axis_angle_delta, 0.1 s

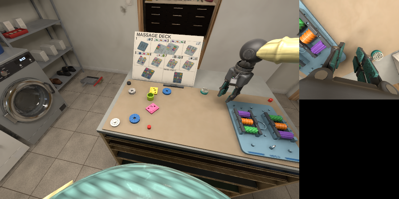R 682 -189 95, 1 -1 -100, 67 74 0, 36. Camera 125 26 540, 65 23 -73, 34 -94 0

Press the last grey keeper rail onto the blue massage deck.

position: 2.0 5.9 -0.1; rotation: 0.05 -0.02 1.00 12.5
